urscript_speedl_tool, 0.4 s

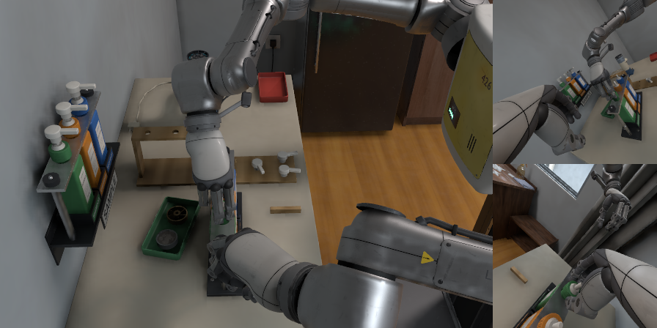R -58 666 640, -1 100 -3, 18 -3 -98, 24, tips 15 31 133, 27 71 135, 7 71 135, -11 47 60. L -20 574 414, -30 91 29, 65 42 -63, 30, tips 15 -28 134, 26 -73 135, 7 -74 135, -11 -43 71. Base. Camera 1638, -1 66 75, 100 2 0

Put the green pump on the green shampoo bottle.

speedl(in_tool([0.001, 0.003, 0.002, 0.01, -0.04, 1.19]), a=5) # right
rq_move(232) # right
set_thumb([0.000, -0.005, 0.002]) # right
set_index([0.000, 0.000, 0.000]) # right
set_middle([0.000, 0.000, 0.000]) # right
set_ring([0.000, 0.000, 0.000]) # right
speedl(in_tool([0.000, 0.001, 0.000, 0.00, 0.00, 0.00]), a=5) # left
rq_move(181) # left
set_thumb([0.000, 0.000, 0.000]) # left
set_index([0.000, 0.000, 0.000]) # left
set_middle([0.000, 0.000, 0.000]) # left
set_ring([0.000, 0.000, 0.000]) # left
set_base([0.000, 0.000, 0.002])
